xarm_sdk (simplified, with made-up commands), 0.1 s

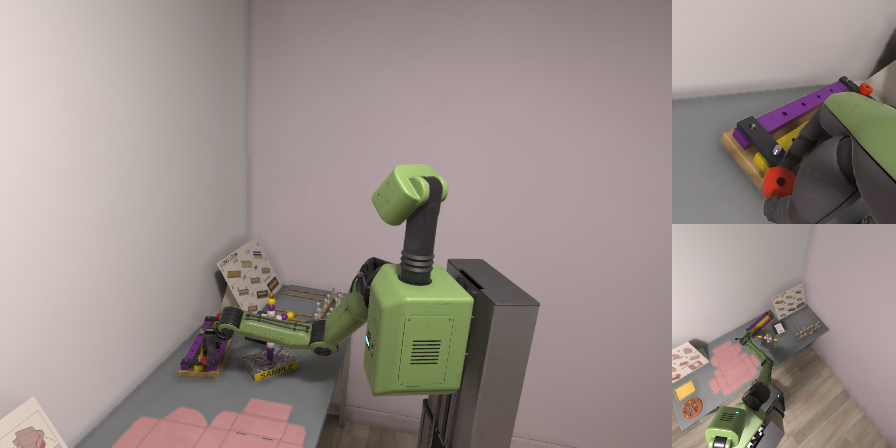R 554 -458 94, 18 4 -98, 38 -92 3, 12, tips 14 29 124, 15 67 125, 6 45 63, -10 43 56. Base. Camera 320 745 895, -13 -96 -26, -99 12 6
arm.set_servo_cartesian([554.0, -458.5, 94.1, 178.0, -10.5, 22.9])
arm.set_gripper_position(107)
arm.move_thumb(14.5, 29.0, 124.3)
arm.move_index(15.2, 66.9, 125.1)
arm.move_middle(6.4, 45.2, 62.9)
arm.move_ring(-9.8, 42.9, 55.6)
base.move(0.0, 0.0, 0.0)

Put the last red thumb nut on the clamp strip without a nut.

arm.set_servo_cartesian([579.3, -498.8, 88.1, 178.7, -13.9, 16.7])
arm.set_gripper_position(0)
arm.move_thumb(16.0, 40.0, 121.4)
arm.move_index(16.5, 55.6, 122.5)
arm.move_middle(6.4, 45.2, 62.8)
arm.move_ring(-9.8, 42.5, 56.0)
base.move(0.1, 0.0, 0.0)
